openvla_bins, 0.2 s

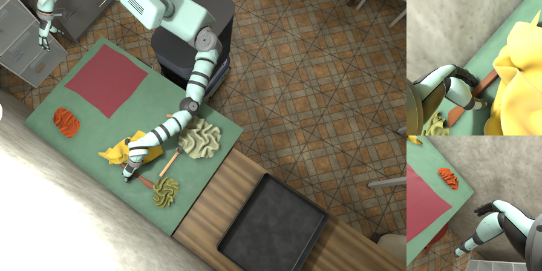R -678 -431 1222, 1 25 97, -57 80 -20, 81, tips 13 -10 103, 18 89 104, 3 90 105. L -325 169 1233, 1 24 97, 57 -80 20, 42, tips 13 -12 105, 18 -66 105, 4 -67 105. Base. Camera 1245, -1 -25 -97

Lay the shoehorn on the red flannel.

128 128 128 128 128 128 255 128 128 128 128 128 128 128 128 128 128 128 127 128 128 128 106 128 124 128 128 132 128 128 131 128 128 128 128
